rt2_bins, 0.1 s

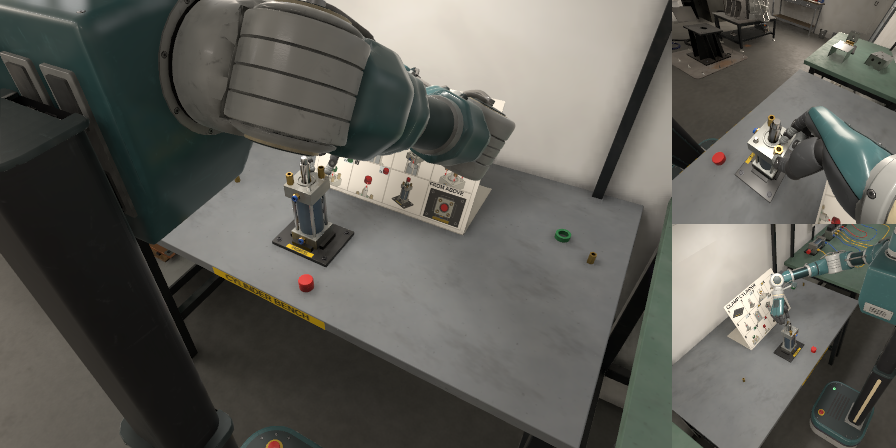R 435 90 194, -42 -9 -90, -21 98 0, 9, tips 15 30 124, 15 64 125, 6 43 74, -10 41 64, -22 39 58. Base. Camera -219 -387 771, 61 42 -67, 52 -85 -6

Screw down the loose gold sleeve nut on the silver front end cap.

0 128 128 128 128 128 128 231 128 128 128 128 128 128 128 128 128 128 128 129 128 128 129 128 128 128
